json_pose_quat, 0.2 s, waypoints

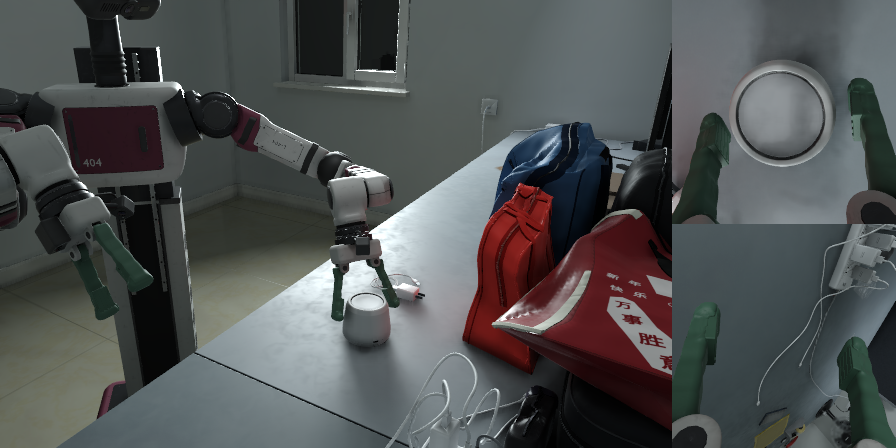R 619 67 968, 45 44 -78, 59 51 63, 100. L 459 444 806, 42 8 -90, 19 -98 0, 100. Camera 1240 196 1291, -90 22 -36, 24 97 1
{"right": {"position": [0.619, 0.067, 0.968], "rotation": [0.121, 0.386, 0.860, 0.310], "gripper": 0.100}, "left": {"position": [0.459, 0.444, 0.806], "rotation": [0.022, -0.971, -0.093, -0.220], "gripper": 0.100}}

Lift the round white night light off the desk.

{"left": {"gripper": 0.060}}
